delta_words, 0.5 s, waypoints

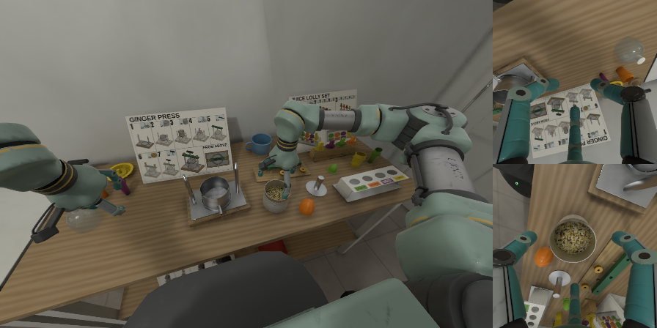R 119 447 394, -1 100 0, -12 0 99, 125, tips 0 -71 147, 61 35 147, -61 35 147. L -354 361 246, -13 93 35, -91 3 -42, 56, tips 0 36 147, 31 -18 146, -31 -18 147. Base. Head -16 43. Camera 592, 0 69 73, 100 0 0

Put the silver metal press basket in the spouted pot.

R right 1 down 18 near 3 tipaway 0 open 1i501501500m500500500 L right 0 close 1i500500500m500500500 B500500500 E500500
